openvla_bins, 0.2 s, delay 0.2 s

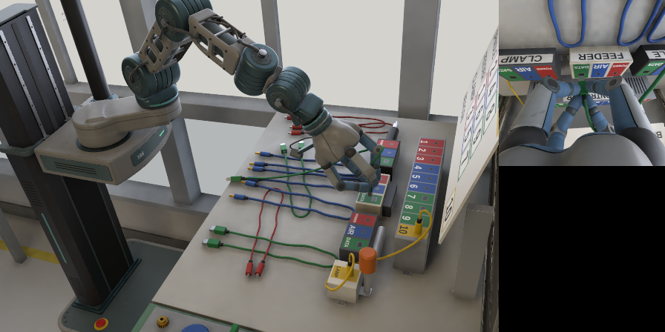R 252 30 1064, 68 68 27, 71 -71 1, 8, tips 0 -16 155, 22 0 158, 0 11 153, -10 0 153. Base. Camera 1634, -12 -80 -59

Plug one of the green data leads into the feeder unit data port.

129 129 128 133 126 127 0 128 128 128 128 128 128 128 128 128 128 128 128 128 128 128
